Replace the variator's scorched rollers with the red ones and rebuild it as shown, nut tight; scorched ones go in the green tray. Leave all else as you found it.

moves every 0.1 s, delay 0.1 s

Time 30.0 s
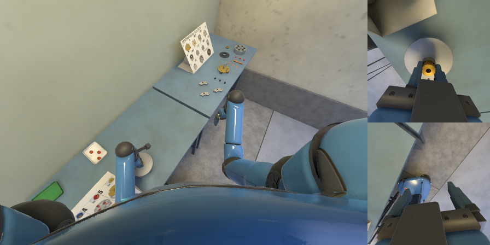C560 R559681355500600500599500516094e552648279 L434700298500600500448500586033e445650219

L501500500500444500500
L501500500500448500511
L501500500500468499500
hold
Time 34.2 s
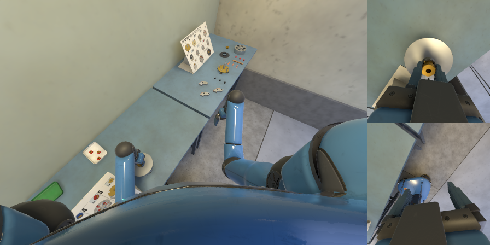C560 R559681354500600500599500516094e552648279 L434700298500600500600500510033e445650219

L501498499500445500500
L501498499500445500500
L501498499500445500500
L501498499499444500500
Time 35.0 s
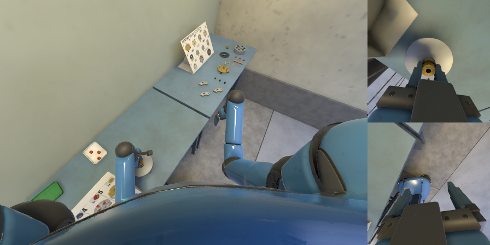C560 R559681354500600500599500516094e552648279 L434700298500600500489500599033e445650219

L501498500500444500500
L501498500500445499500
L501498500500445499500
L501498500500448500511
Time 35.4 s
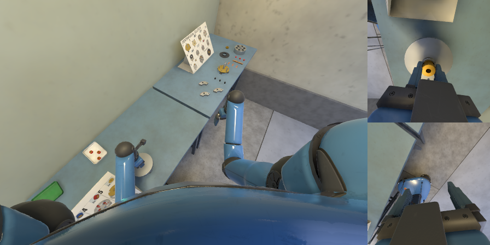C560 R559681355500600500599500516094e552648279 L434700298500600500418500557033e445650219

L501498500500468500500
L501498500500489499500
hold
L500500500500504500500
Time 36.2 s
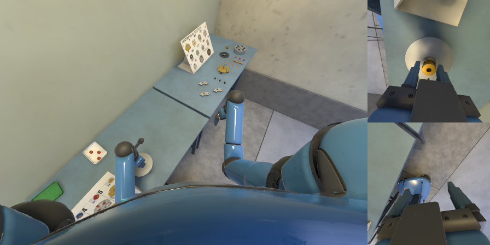C560 R559681355500600500599500516094e551648279 L434699298500600500422500562044e445650219

L500500500500556500500
L500500500500555500500
L500500500500555500500
L500500500500556500500
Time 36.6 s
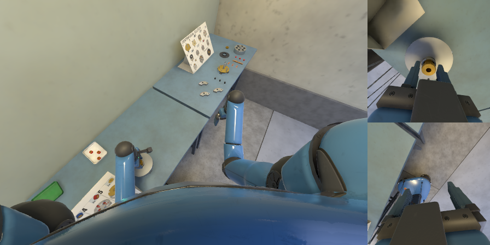C560 R559681355500600500599500516094e551648279 L434699298500600500505500600044e444650219

L500500500500556500500
L500499500500555500500
L500499499500555500500
L500500499501556500500
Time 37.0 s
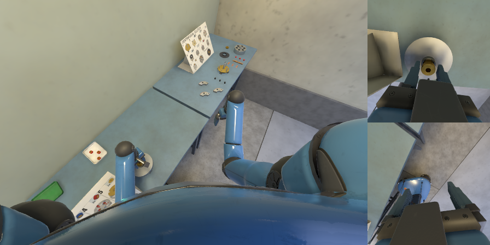C560 R559681355500600500599500516094e551648279 L434699298500600500571500570044e444650219

L500500500501556500500
L500500500500555500500
L500500500500555500500
L500500500500552500476
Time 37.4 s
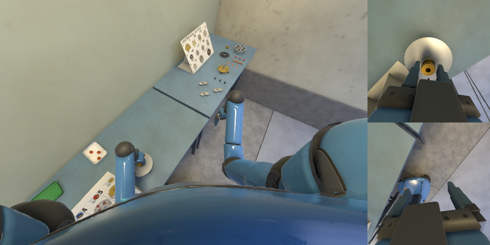C560 R559681355500600500599500516094e551648279 L434699298500600500600500493044e444650219

L500499500500532500500
L500499500500511500500
hold
hold
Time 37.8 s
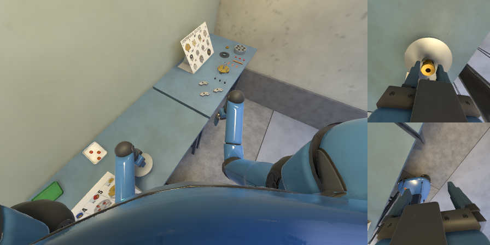C560 R559681355500600500599500516094e551648279 L434699298501600500589499455036e444650219

hold
hold
hold
L501500499500476500500
L501500499500453500500
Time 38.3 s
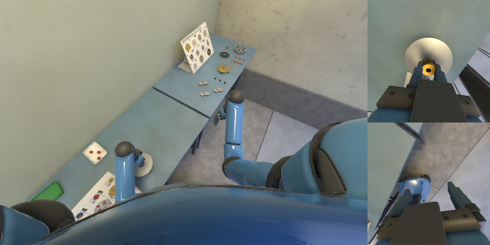C560 R559681355500600500599500516094e552648279 L434699298500600500591500459031e445650219

L501500499499445500500
L501500499499444500500
L501500499500444500500
L501500499499444500500
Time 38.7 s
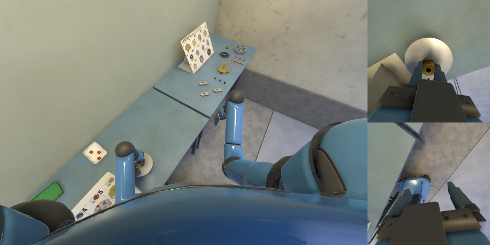C560 R559681355500600500599500516094e552648279 L434699298500600500587500549031e445650219

L501500499499444500500
L501500499500444500500
L501500499500444499500
L501500500499444499500
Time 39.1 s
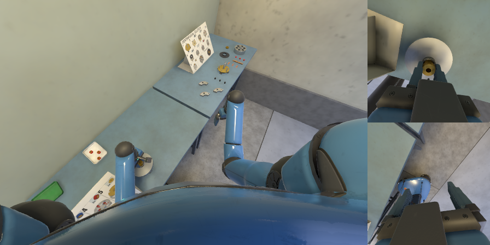C560 R559681355500600500599500516094e552648279 L434699298500600500521500598031e445650219

L501500500500444500500
L501500499500445500500
L501500500500445499500
L501500500500444499500
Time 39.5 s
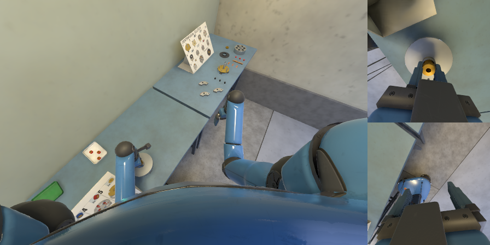C560 R559681355500600500599500516094e552648279 L434699298500600500440500580031e445650219

L501500500500444500500
L501500500500448500500
L501498500500468499500
L500497500
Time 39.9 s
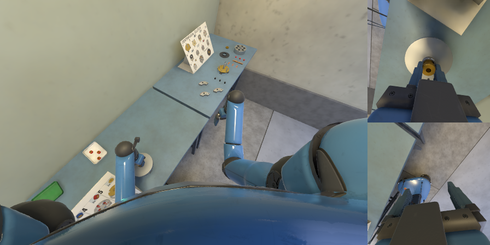C560 R559681355500600500599500516094e552648279 L434699298500600500403500525031e444650219

L501497500500499500500
hold
hold
L500497500
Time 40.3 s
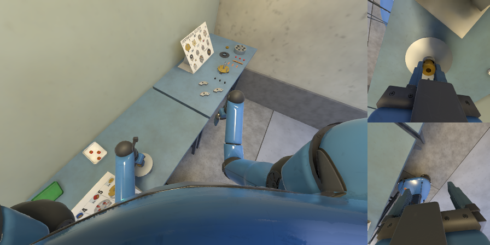C560 R559681355500600500599500516094e552648279 L434698298500600500402500521031e444650219

L500494500
L500491500
L501489501500501500500
L502488507500507500500
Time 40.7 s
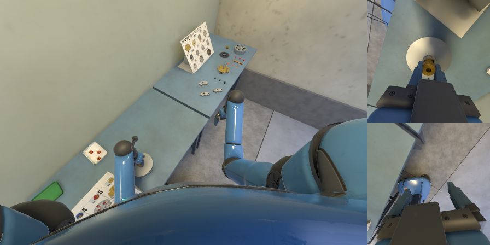C560 R559681355500600500599500516094e551648279 L434695298500600500402500522031e444650220

L504488514500515500500
L507492525500526500500
L509499533500535500500
L511505538500539499500
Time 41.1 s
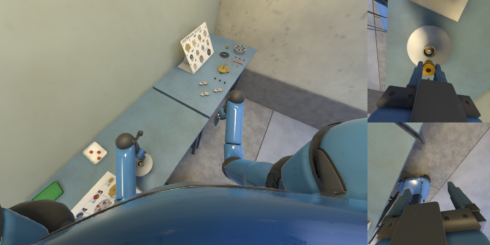C560 R559681355500600500599500516094e551648279 L437692306500600500413500550031e443651227

L511512539500540499500
L509528533501534500500
L507543524501526500500
L505546517501520500500
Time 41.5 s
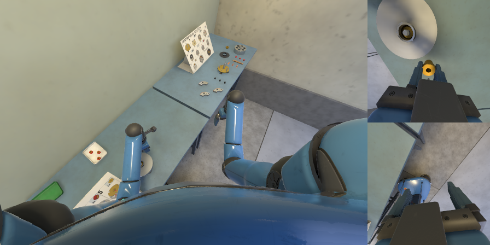C560 R559681354500600500599500516094e551648279 L441704322500600499456501590031e442651243

L504541513501515500500
L503527507501508500500
L501513502
L500505499
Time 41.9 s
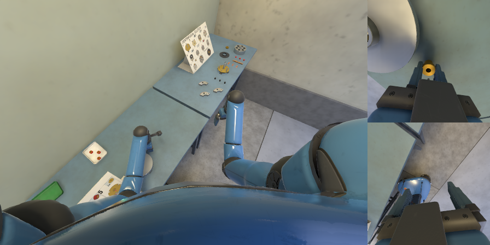C560 R559681354500600500599500516094e552648279 L443717326500600500470500595031e442651247

L499503499500500500516
hold
L500500500
hold
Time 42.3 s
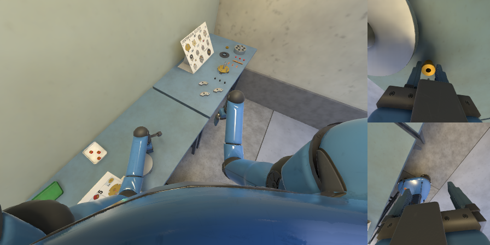C560 R559681355500600500599500516094e551648279 L442718326500600500470500595044e442651247

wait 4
L500500499
L500501499
hold
hold
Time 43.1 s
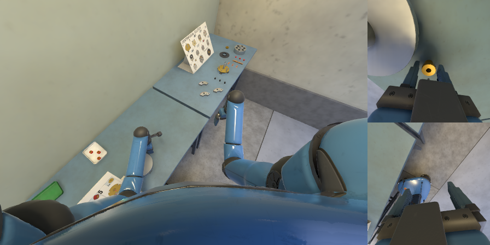C560 R559681355500600500599500516094e551648279 L442718326500600500470500595047e442651247

hold
L500497500
L500493500
L500489500
L500485500
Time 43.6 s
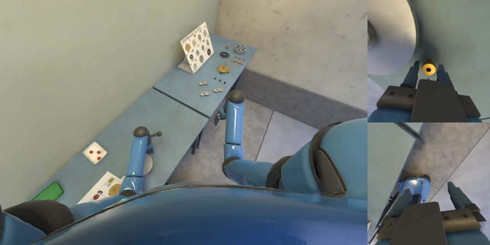C560 R559681355500600500599500516094e551648279 L442716326500600500470500595047e442651246

L500481500
L499478498500502500507
L497471491500509500500
L495466482500518500500
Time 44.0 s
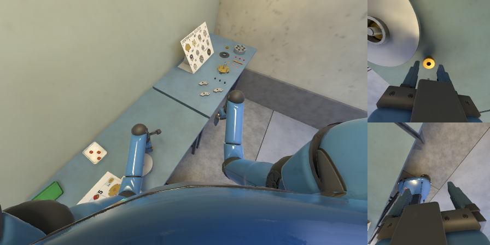C560 R559681355500600500599500516094e551648279 L442709326500600500471500596047e442651246

L491472470500531500500
L488481460500542500500
L487491455500547500500
L488500456499546500500
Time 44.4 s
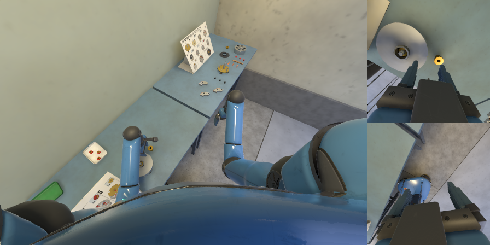C560 R559681355500600500599500516094e551648279 L438696311500600501523499597054e443651230

L490509465499537500500
L493515477500525501500
L497516488500513501500
L499514496
